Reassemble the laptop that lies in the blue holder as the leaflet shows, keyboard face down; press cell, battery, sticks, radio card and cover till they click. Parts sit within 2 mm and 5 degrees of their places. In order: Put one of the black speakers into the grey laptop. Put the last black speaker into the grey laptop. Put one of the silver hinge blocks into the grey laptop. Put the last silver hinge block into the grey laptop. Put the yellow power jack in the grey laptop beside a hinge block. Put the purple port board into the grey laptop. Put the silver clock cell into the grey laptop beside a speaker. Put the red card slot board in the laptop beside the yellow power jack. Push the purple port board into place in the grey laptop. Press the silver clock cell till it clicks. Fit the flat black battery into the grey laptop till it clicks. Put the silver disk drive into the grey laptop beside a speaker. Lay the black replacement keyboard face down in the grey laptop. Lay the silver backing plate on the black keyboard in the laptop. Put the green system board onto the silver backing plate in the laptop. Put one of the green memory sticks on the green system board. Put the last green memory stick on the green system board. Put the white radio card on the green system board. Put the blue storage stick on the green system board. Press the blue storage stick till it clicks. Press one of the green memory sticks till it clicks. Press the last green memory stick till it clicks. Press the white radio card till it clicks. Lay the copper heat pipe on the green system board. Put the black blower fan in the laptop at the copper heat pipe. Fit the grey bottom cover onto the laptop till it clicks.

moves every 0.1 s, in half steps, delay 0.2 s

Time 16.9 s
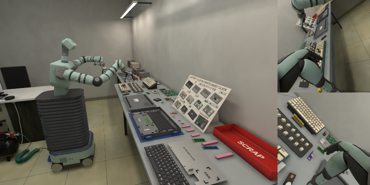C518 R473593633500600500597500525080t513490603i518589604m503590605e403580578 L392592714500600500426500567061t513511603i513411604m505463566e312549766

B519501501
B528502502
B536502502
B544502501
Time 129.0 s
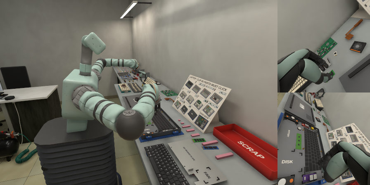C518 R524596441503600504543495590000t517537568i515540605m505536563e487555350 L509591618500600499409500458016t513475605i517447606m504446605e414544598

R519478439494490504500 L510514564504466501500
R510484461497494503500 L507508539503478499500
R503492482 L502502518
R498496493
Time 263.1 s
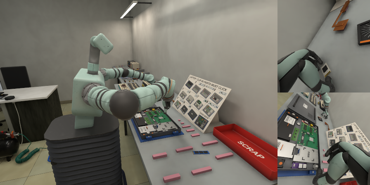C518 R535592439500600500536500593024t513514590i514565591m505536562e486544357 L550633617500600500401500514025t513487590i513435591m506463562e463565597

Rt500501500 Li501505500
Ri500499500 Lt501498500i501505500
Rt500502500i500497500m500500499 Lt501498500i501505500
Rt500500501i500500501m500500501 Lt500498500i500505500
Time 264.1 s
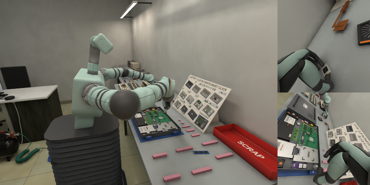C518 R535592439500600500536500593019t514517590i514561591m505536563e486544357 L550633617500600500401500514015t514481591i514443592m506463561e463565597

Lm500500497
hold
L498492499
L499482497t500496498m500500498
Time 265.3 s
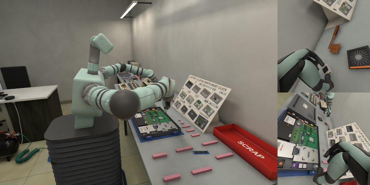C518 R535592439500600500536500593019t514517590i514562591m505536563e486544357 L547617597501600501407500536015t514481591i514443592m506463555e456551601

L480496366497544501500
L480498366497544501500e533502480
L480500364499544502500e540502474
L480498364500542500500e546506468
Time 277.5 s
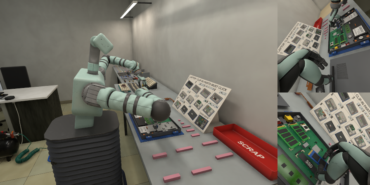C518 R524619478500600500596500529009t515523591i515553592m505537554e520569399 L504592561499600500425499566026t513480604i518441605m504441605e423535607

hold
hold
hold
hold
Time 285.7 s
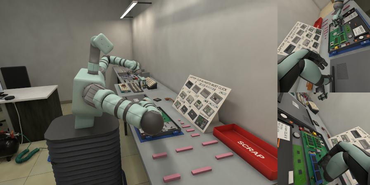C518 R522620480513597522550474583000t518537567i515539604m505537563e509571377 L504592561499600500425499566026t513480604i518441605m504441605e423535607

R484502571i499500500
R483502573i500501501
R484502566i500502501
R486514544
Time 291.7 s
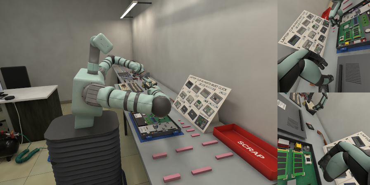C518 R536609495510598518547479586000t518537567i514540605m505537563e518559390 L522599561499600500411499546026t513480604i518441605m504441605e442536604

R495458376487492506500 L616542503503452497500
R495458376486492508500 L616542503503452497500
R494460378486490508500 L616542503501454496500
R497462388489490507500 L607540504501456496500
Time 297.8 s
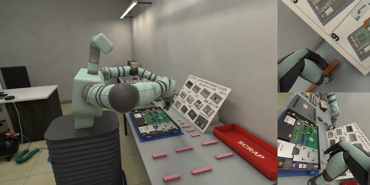C518 R535592439500600501535500594044t513500602i513576601m505537563e486538358 L576627563500600500403500475019t513476604i518445605m504445605e485557574

Rt501511495i501490496 Lt500496500i500504500m500504500
Rt501510498i501491499 Lt499496500i500504500m500505500
Rt501504499i501495500 Lt500497499i500501500m500501500
Rt500501500i500496500 Lt501490497i499505498m500502499
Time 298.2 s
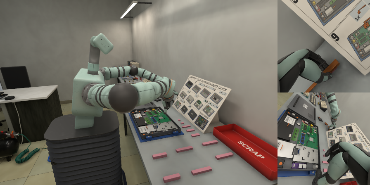C518 R535592439500600501535500593025t513513591i513565592m505537563e486538358 L576627563500600500403500475012t513473605i518448605m504448605e485557574

Ri500498500 Lt502483493i499509496m500504497
Rt500501500 Lt502482493i499511496m500506497
Lt502482493i499512496m500507497
Rt500503499i501496499m500500499
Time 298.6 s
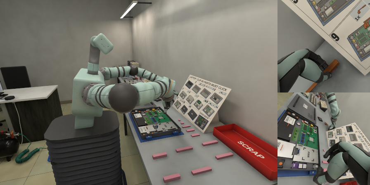C518 R535592439500600501535500593017t514518591i514558591m505537563e486538358 L576627563500600500403500475009t513471604i518449605m504449605e485557574

Rt500502500i500499500m500499500
Rt500503499i500498499 Lt501483493
Rt500501500i499501500
hold
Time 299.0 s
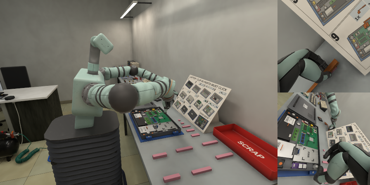C518 R535592439500600501535500594014t514520590i514556591m505536562e486538358 L576627563500600500403500475009t513471604i517449605m503449605e485557574

Ri500501501m500501500
R502496490 L492486499504500501500
R505492470 L484470496510500502500
R510492446 L461464490510500502500
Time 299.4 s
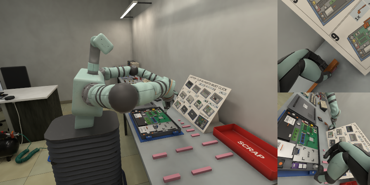C518 R535592439500600501535500594013t514521590i514557592m505536563e486538358 L576627563500600501403500475009t513471604i517449605m503449605e485557574

R514494428 L426470481e471446536
R513498430 L398476470502500501500
R510500444 L383480460
R506502466 L392484440500500500500
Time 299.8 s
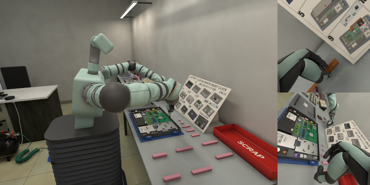C518 R538591426500600501535499593013t514521590i514558592m505537563e479537355 L565621560500600506403501475009t513471604i517449605m503449605e481548579

R502500488 L418486411
L450490389501500498500
L481494375501500496500e552492430
L498494369500500496500e560496409
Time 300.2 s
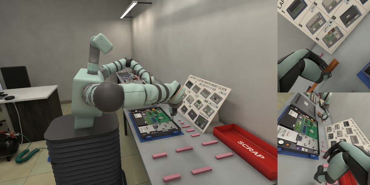C518 R540592420500600501535499594013t514521590i514558592m505537563e476536354 L545618544501600507403503475009t513471604i517449605m503449605e475540584

R498496499 L502494368500500496500
L504494371500500494500
L504496371500500494500t500483494
L504496371502500494500
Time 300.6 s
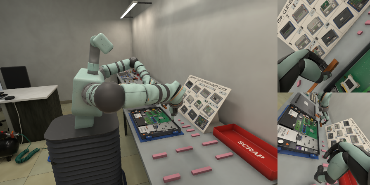C518 R540592420500600501535500593013t514521590i514558592m505537563e476536354 L545617515505600508403507475009t513471604i517449605m503449605e486539566

L504496371500500494500e524514381
L503494377500500494500
L504494388500500494500
L502494409
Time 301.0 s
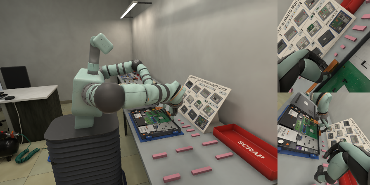C518 R540592420500600500535500594013t514521590i514558592m505537563e476536354 L547617486509599509404511475009t512471604i517450605m503449605e494542541

L501496436500500496500
L501496464
L499496487
hold
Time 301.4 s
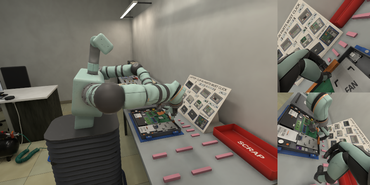C518 R540592420500600501535500594013t514521590i514558592m505537563e476536354 L548617467512599510404514474009t512471604i517450605m503449605e494546520

hold
hold
hold
L499496504
L498496506
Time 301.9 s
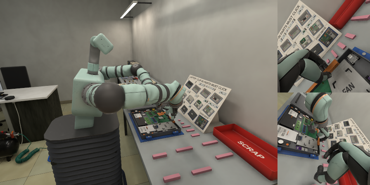C518 R540592420500600501535500594013t514521590i514558592m505537563e476536354 L548617466512599510404514475009t512471604i517450605m503449605e494546520

hold
hold
hold
L496510499500500496500
L497524497498500493500
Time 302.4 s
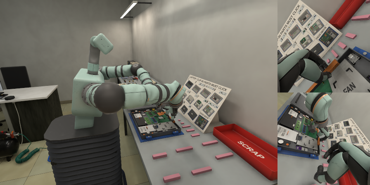C518 R540592420500600501535500593013t514521590i514558592m505537563e476536354 L548617467512599510404514475009t512471604i517450605m503449605e494546521

L496524499
L496518500499500497500
L497508501
hold
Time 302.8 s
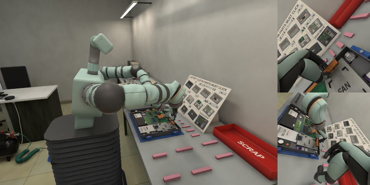C518 R540592420500600501535500593013t514521590i514558592m505537563e476536354 L548622466515598509405517475009t512471604i517450605m503449605e494549520

L497498503
hold
Lt501487496i500509497m500505498
Lt500495499i500503499m500502499
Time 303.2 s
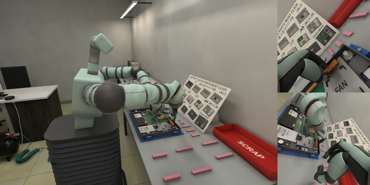C518 R540592420500600501535500594013t514521590i514558592m505537563e476536354 L548623466516598509405517475009t512471604i517450605m503449605e494550520

Lt500501500i500499500m500499500
Lt500501500
Lt500501500i500498500m500498500
Lt500502500i500498500m500497500
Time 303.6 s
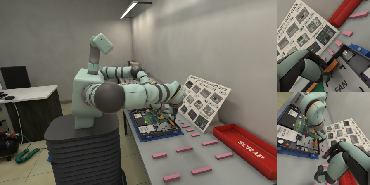C518 R540592420500600501535500593013t514521590i514558592m505537563e476536354 L548623466515598509405517474012t512473605i517448605m503448605e494550520

Lt500504500i500496500m500496500
Li500497500
hold
L497496501t501501500i501499500
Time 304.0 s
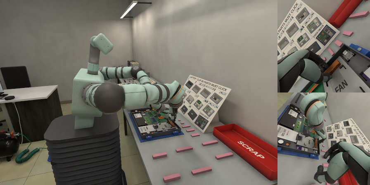C518 R540592420500600501535500594013t514521590i514558592m505537563e476536354 L548623466515598509405517474017t512475605i517446605m503445605e494550520

L497494501
L497478501
L498462506
L495454530499498502500e500462528
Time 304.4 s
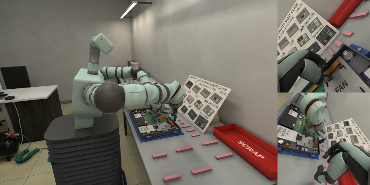C518 R540592420500600501535500594013t514521590i514558592m505537563e476536354 L548623466515598509405517474021t513477605i518444605m503444605e494550520

L495454560499496504500
L493468592497492503500
L492486617497490503500
L493494628498490506500
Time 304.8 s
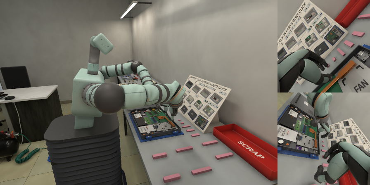C518 R540592420500600501535499594013t514521590i514558592m505537563e476536354 L547614475514599508405516472021t513477605i518444605m503444605e494542527

L492498629498490506500
L490498629498488506500
L491498627496488505500e469488595
L491498627496490505500
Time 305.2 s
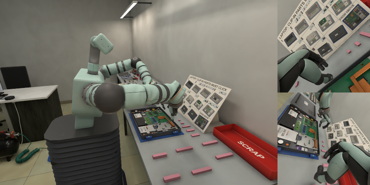C518 R540592420500600501535499593013t514521590i514558592m505537563e476536354 L546613506510599506408512464021t513477605i518444605m503444605e490537555

L491498627498490506500
L491498627498488506500
L491496627499488504500
L491496627499490504500e444500571
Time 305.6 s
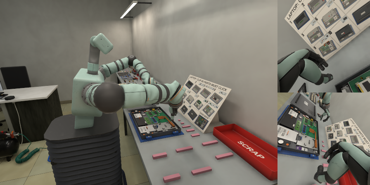C518 R540592420500600501535499593013t514521590i514558592m505537563e476536354 L544613531507600504410508457021t513477605i518444605m503444605e483536571

L491498627498490506500e446500559
L491498627498490506500
L492502623497490503500
L493518609497490503500
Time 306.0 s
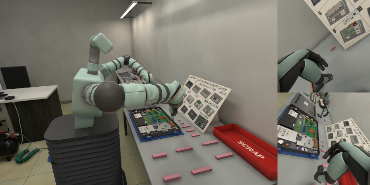C518 R540592420500600501535499593013t514521590i514558592m505537563e476536354 L542613559503600502414503450021t513477605i518444605m503444605e470535587

L494532590499492502500
L496534562499494502500
L495530537
L496516516
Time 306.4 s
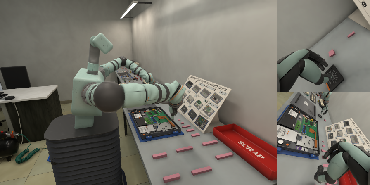C518 R540592420500600500535500593013t514521590i514558592m505537563e476536354 L541618581500600500417500444021t513477605i518444605m503444605e461539596

hold
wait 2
L498498499
L499498497
L499498497
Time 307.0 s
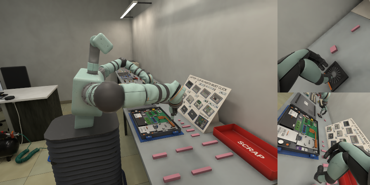C518 R540592420500600501535500594013t514521590i514558592m505537563e476536354 L540622584500600500417500444021t513477605i518444605m503444605e460542597

hold
hold
L496500499t500503500i500498500m500498500
L496502499t500508500i500492500m500492500
L497502501t500513500i500487500m500487500
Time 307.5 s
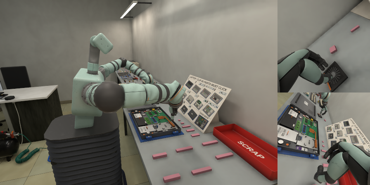C518 R540592420500600501535500594013t514521590i514558592m505537563e476536354 L541622584500600500417500444021t513477605i518444605m503444605e460542597

L497504501t500517500i500484500m501484500
L498504499t500518500i500483500m501483500
L498504499e508500495
L496506500m500494500
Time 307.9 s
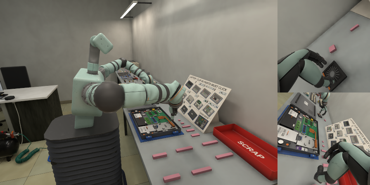C518 R540592420500600500535500593013t514521590i514558592m505537563e476536354 L540623584500600500417500444046t513489605i518431606m503431605e460543597

L496506500500498500500
L497506501
L498506499
L498508499
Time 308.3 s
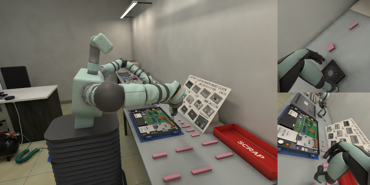C518 R540592420500600501535500594013t514521590i514558592m505537563e476536354 L540625584500600500418500443070t513502605i518420606m504420606e461543597

L498506499
L497506501
L497506501
L498504499
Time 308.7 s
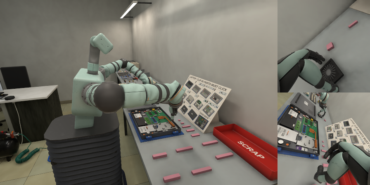C518 R540592420500600500535500593013t514521590i514558592m505537563e476536354 L540627584500600500418500443070t513502605i518420606m504420606e462544596

L498502499
L497502501
L497502501
L498502499
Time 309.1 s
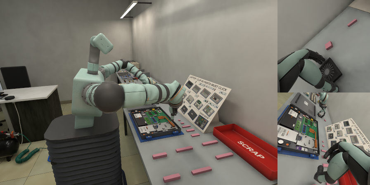C518 R540592420500600500535500593013t514521590i514558592m505537563e476536354 L540629584500600500418500443070t513502605i518420606m504420606e462545596

L498500499
L497500501
hold
Lm500499500
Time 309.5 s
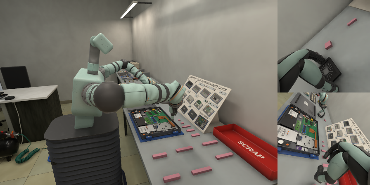C518 R540592420500600501535500593013t514521590i514558592m505537563e476536354 L540630584500600500418500443068t513501605i518421606m504420605e462546596

hold
Lt500498500i500502500m500502500
Lt500496500i500504500m500505500
Li500504500
Lt500496500i500504500m500505500
Lt500496500i500504500m500505500
Lt500496500i500504500m500505500
Lt500496500i500504500m500505500
Lt500496500i500504500m500505500
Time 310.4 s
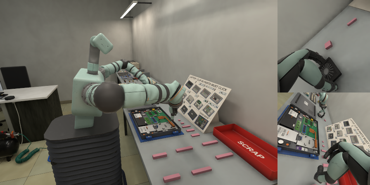C518 R540592420500600501535500594013t514521590i514558592m505537563e476536354 L540630584500600500418500443060t513498605i518426605m504425605e462546596

Lt500496500i500505500m500505500
Lt500501500i500499500m500505500
Lt500495500i500503500m500501500
Lt500488500i500506500m500502500
Lt501483499i500510499m500504499
hold
Lt501484499i499510499m500506499
hold
L498496499m500506500
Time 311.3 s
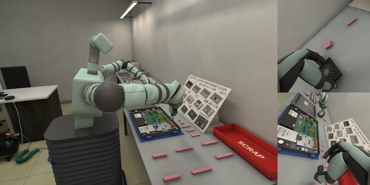C518 R540592420500600501535500593013t514521590i514558592m505537563e476536354 L540630584500600500418500443053t513495605i518429605m504429605e462546596

L497480497500502500500
L498458489501506498500
L498440461501518498500
L496434432500530500500
L495442406499542502500e504468489
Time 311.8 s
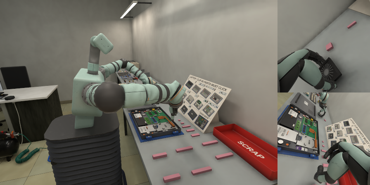C518 R540592420500600500535500594013t514521590i514558592m505537563e476536354 L540626583500600500417500445053t513495605i517429605m503429605e461543597

L495456389499550502500e515474482
L496474379500554500500e525490479
L496492375500556500500e536498473
L494498374497558501500
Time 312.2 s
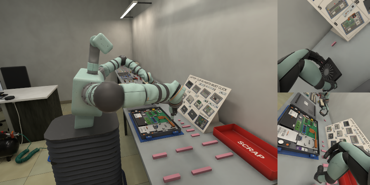C518 R540592420500600501535500594013t514521590i514558592m505537563e476536354 L540613560500600501403500477053t513495605i517429605m503429605e463536594

L494498374497558501500
L495498372498558499500
L495498372498558499500
L494498374500558500500e553504439
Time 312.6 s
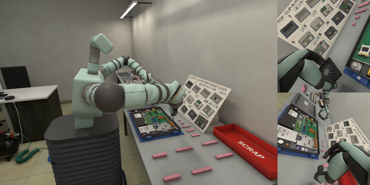C518 R540592420500600500535500594013t514521590i514558592m505537563e476536354 L539613535500600501401500516053t513495605i517429605m503429605e470537588

L494500374500558500500e552500430
L495498372497556501500e552512425
L494498374497556501500e546524428
L496504375498558499500
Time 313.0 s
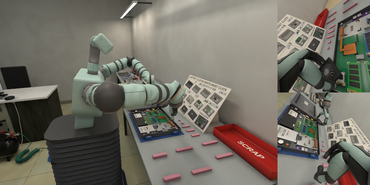C518 R540592420500600500535500593013t514521590i514558592m505537563e476536354 L539613507500600501418499557053t513495605i517429605m503429605e481537575

L495508376498556499500
L495516387498552499500
L495522400498546499500
L494520425498534499500
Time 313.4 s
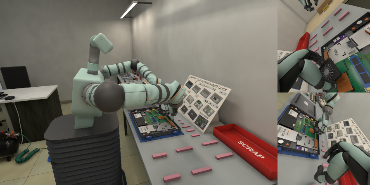C518 R540592420500600500535500593013t514521590i514558592m505537563e476536354 L538614476500600501453499589053t513495605i517429605m503429605e493549554

L495514451498522499500
L496508477498510499500
Lt500484499i501510500m500506499
hold
